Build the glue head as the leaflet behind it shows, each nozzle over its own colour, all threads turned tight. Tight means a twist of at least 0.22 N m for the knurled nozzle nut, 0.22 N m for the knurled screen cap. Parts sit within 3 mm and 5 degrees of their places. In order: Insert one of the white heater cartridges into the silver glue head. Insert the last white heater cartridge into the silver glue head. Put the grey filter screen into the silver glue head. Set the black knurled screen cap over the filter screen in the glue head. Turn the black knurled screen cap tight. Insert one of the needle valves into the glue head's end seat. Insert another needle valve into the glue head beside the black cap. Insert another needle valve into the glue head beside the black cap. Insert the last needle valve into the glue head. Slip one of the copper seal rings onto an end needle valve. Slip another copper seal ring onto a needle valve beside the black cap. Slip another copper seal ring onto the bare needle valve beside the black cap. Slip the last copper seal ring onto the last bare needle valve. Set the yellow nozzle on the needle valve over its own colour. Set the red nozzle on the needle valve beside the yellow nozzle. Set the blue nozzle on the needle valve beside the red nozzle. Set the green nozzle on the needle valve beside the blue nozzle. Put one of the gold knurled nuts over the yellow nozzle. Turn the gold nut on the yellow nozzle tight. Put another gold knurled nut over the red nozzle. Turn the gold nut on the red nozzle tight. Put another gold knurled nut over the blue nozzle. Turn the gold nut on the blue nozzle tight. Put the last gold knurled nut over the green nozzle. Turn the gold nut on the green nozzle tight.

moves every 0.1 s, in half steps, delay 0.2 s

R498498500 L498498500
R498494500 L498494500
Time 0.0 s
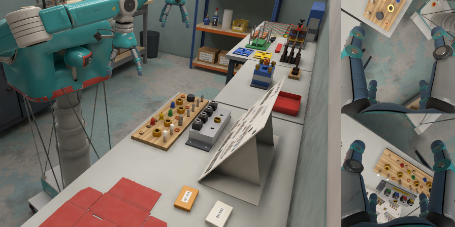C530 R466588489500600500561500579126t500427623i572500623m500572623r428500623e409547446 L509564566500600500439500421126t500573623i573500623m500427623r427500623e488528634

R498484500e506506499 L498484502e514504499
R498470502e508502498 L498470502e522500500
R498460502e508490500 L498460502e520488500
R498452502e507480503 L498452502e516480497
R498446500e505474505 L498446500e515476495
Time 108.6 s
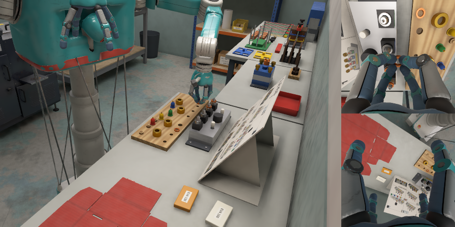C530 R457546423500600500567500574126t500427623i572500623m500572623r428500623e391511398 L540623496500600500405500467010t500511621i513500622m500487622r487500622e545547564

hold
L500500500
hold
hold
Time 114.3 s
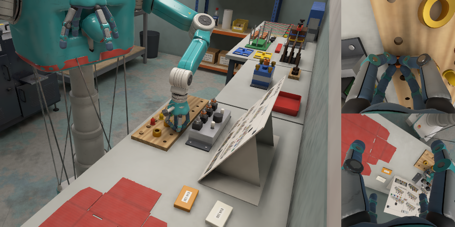C530 R457546423501600500567500574126t500427623i572500623m500572623r428500623e391511398 L517650487500600499402500483011t500511621i512500621m500486622r486500622e537565549

L500490504t500494497i487500493m500513493r513500493
L498478502500498500500t500493496i486500492m500514492r514500492
L498462500t500492495i485500491m500516491r516500491
L506444498500494500500
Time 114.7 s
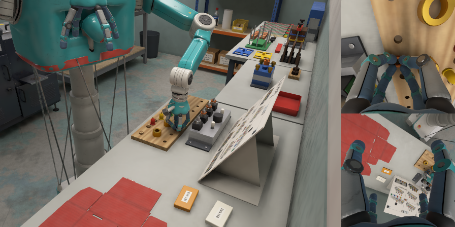C530 R457546423500600500567500574126t500427623i572500623m500572623r428500623e391511398 L517649488500600499402500482011t500511621i512500622m500487622r486500622e538564550

L518426495500492500500t500490495i483500490m500518490r518500490
L534418490500490500500t500489494i482500489m500519489r519500489
L547422485500488500500i480500488m500520488r520500488
L557434481500488500500t500488492i479500486m500521486r521500486
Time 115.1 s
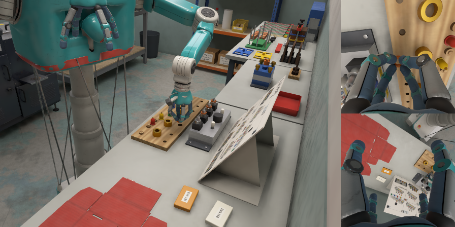C530 R457546423500600500567500574126t500427623i572500623m500572623r428500623e391511398 L521634486500600499403500477011t500511621i512500622m500487622r486500622e541555552

L561450479502488500500t500487492i478500486m500522486r522500486
L553472481500490500500t500486491i477500484m500523484r523500484
L537498486500494500500i476500483m500524483r524500483
L522508493
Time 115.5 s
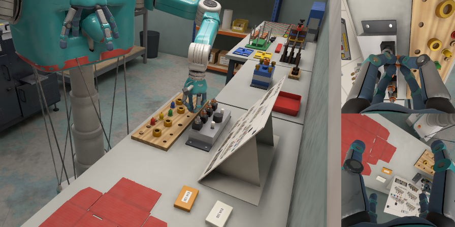C530 R457546423500600500567500574126t500427623i572500623m500572623r428500623e391511398 L533624482500600500405500469011t500510621i512500622m500487622r486500622e542550551

hold
hold
hold
L498504500
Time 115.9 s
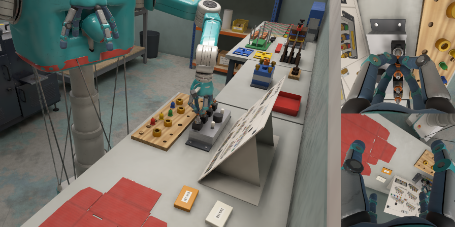C530 R457546423500600500567500574126t500427623i572500623m500572623r428500623e391511398 L536626481500600500405500468011t500510621i512500622m500487622r486500622e542550550

L498510498
L498518500
L500522502
L498522502
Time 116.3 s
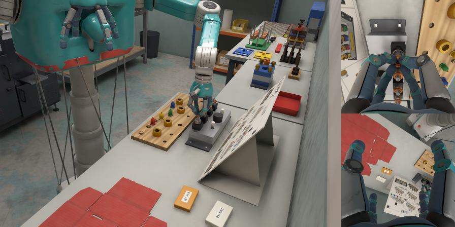C530 R457546423500600500567500574126t500427623i572500623m500572623r428500623e391511398 L536628481500600500405500468011t500510621i512500622m500487622r486500622e541552549

L498518500
L498510500
hold
hold
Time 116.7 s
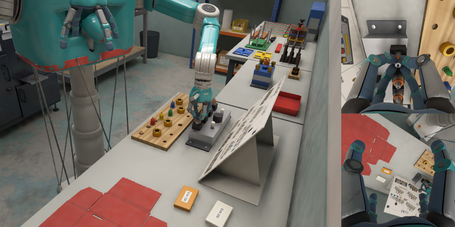C530 R457546423500600500567500574126t500427623i572500623m500572623r428500623e391511398 L536632481500600500405500468011t500510621i512500622m500487622r486500622e540554549

L500498502500498500500t500487491i478500485m500522485r522500485
Lt500496496i490500493m500511493r511500493
Lt500507501i504500500m500497500r497500500
L500494502t500511502i509500501m500492501r492500501
L498478502t500512503i511500502m500490502r491500502
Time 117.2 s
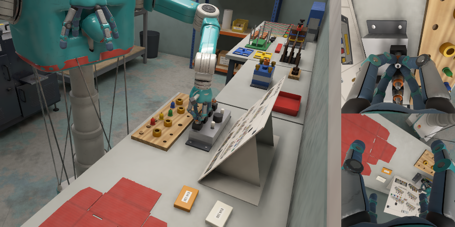C530 R457546423500600500567500574126t500427623i572500623m500572623r428500623e391511398 L536632481500600500406500467011t500511621i512500621m500487622r486500622e540554549

L496462502t500506502i506500502m500494502r495500502
L486454509500506498500t500500501i501500501m500499501r499500501
L471456522500514500500t500498500r501500500
L450468539500526500500
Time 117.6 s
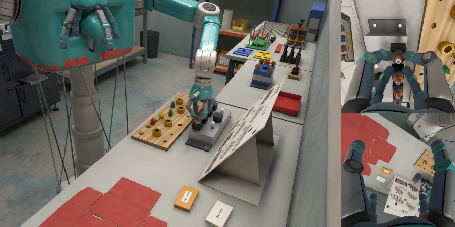C530 R457546423500600500567500574126t500427623i572500623m500572623r428500623e391511398 L536627481500600500405500467030t500522623i521500623m500479623r479500623e542551550

L431486554500536500500
L421504560500544500500
L419516562500548500500
L421528560500550500500
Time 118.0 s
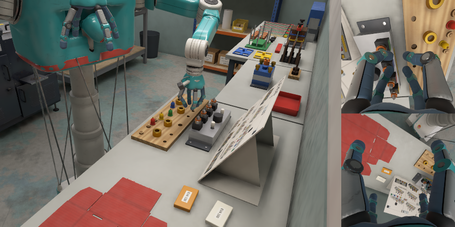C530 R457546423500600500567500574126t500427623i572500623m500572623r428500623e391511398 L524623490500600500401500488027t500520623i520500623m500480623r480500623e544548557

L425536558502550500500
L433544554502544500500
L440550545500538500500
L460546530500530500500
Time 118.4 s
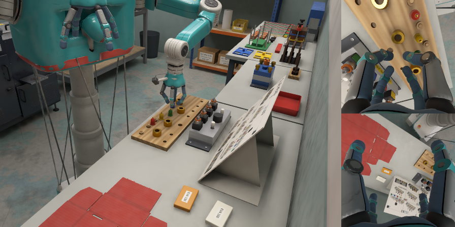C530 R457546423500600500567500574126t500427623i572500623m500572623r428500623e391511398 L508629502501600500403501525026t500520623i520500623m500480623r480500623e544553560

L477538517500520500500e496518496
L490520507
L496506502500502500500
hold
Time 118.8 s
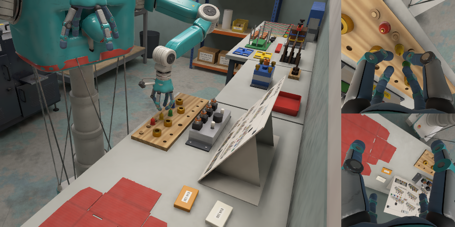C530 R457546423500600500567500574126t500427623i572500623m500572623r428500623e391511398 L501638508501600500409501542026t500520623i520500623m500480623r480500623e543557560

hold
L500516500500500502500
L500534500t500496500i496500500m500505500r504500500
L500540502t500495500i495500500m500506500r505500500
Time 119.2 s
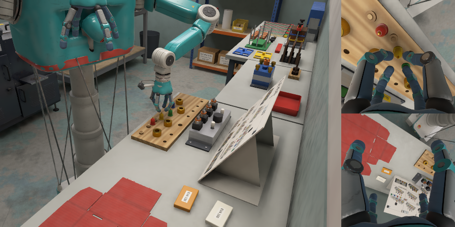C530 R457546423500600500567500574126t500427623i572500623m500572623r428500623e391511398 L500640508500600499410501543026t500520623i520500623m500480623r480500623e542558560

L500534502t500495500i495500500r505500500
L498520502t500495500i494500500m500506500r505500500
Lt500495500i494500500m500506500r505500500
Lt500500499i494500500m500501500r506500500
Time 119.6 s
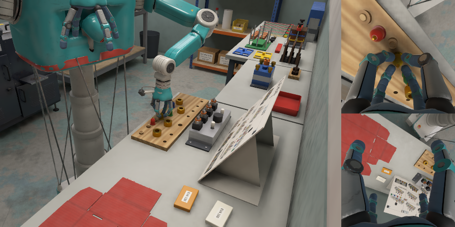C530 R457546423500600500567500574126t500427623i572500623m500572623r428500623e391511398 L500648508500600500410500543017t500515623i515500623m500485624r484500623e541563559

Lt500497498i495500497m500506496r505500497
Lt500493496i490500494m500512493r510500494
L500498500t500489495i486500491m500516491r514500491
L500494500t500490495m500514492
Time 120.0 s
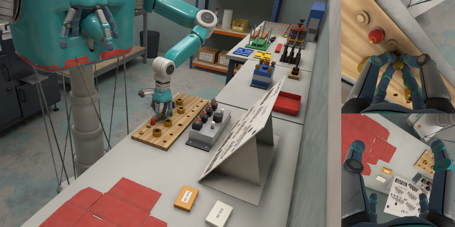C530 R457546423500600500567500574126t500427623i572500623m500572623r428500623e391511398 L500648508500600500410500543015t500515623i514500625m500486624r486500624e541563559

L500476500500496500500m500514493
L506456502500490500500
L529440508500482500500r513500494
L555434515500472500500
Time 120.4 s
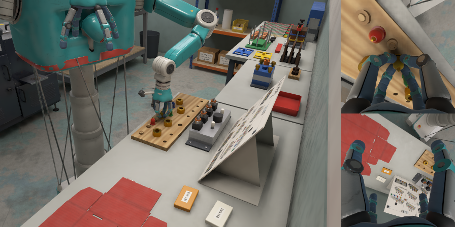C530 R457546423500600500567500574126t500427623i572500623m500572623r428500623e391511398 L500647508499600500409500542013t500513623i513500623m500487623r487500623e541562560

L577438520500466500500
L591444523500460500500
L597452525500458500500
L601458525500456500500
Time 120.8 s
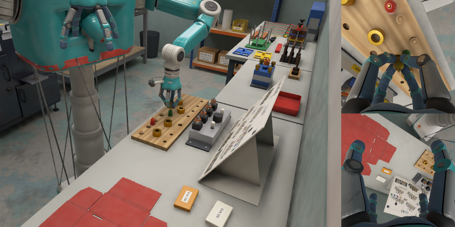C530 R457546423500600500567500574126t500427623i572500623m500572623r428500623e391511398 L514632511500600500402500521013t500513623i513500623m500487623r487500623e546549572

L603464524502458500500
L603468524502460500500
L601476525500464500500
L595486525500468500500
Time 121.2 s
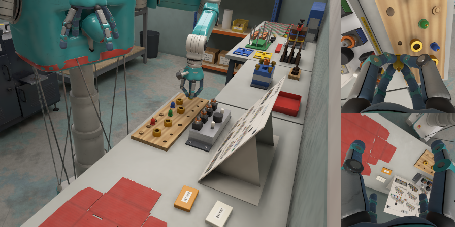C530 R457546423500600500567500574126t500427623i572500623m500572623r428500623e391511398 L536624516499600500401499489013t500513623i513500623m500487623r487500623e546541583

L575502520500478498500
L549512513500486498500
L522510507
hold
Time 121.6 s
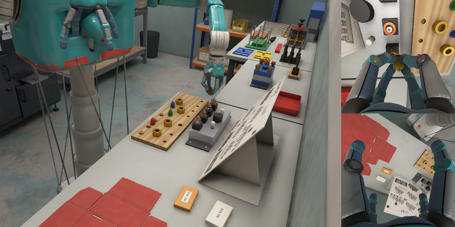C530 R457546423500600500567500574126t500427623i572500623m500572623r428500623e391511398 L555623521500600500405500469013t500513623i513500623m500487623r487500623e545541587

hold
hold
hold
L498504500
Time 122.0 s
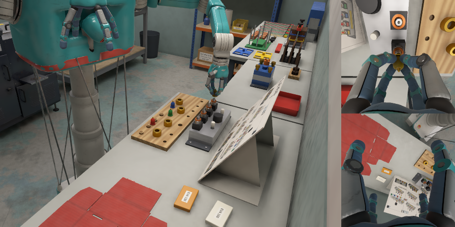C530 R457546423500600500567500574126t500427623i572500623m500572623r428500623e391511398 L556624521500600500405500468013t500513623i513500623m500487623r487500623e545541587

L496510498
L496516500r514500492
L498516500498498500500
L500516500
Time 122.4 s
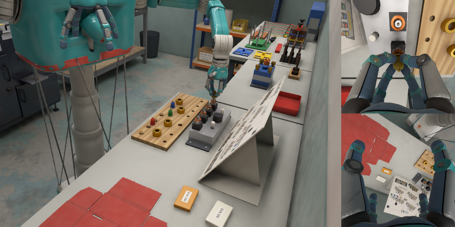C530 R457546423500600500567500574126t500427623i572500623m500572623r428500623e391511398 L556627521500600500405500468013t500513623i513500623m500487623r487500623e545543586

L500512500500500500500e501502490
L500506502
hold
hold
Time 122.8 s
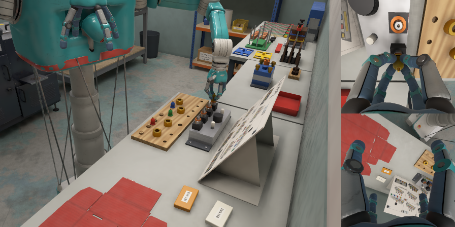C530 R457546423500600500567500574126t500427623i572500623m500572623r428500623e391511398 L556630521500600500406500467013t500513623i513500623m500487623r487500623e545543585

hold
Lt500496498i493500497m500507497r507500497
Lt500499500i499500500m500501500r501500500
Lt500502500i501500500m500499500r499500500
L498494500t500503500i503500500m500497500r497500500
L498480500t500504499i504500499m500496499r496500499
L498458500t500499500i499500500m500501500r501500500
L494434498t500504500i506500500m500494500r495500500
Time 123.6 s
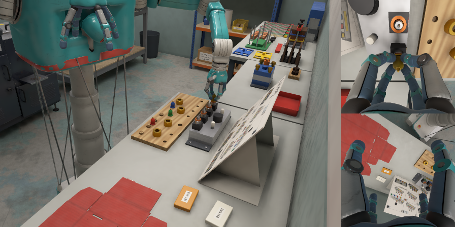C530 R457546423500600500567500574126t500427623i572500623m500572623r428500623e391511398 L556629521500600500406500467018t500516623i515500623m500485624r484500623e545542585

L484418497t500504500r495500500
L463422488t500505500
L439440479
L420466472
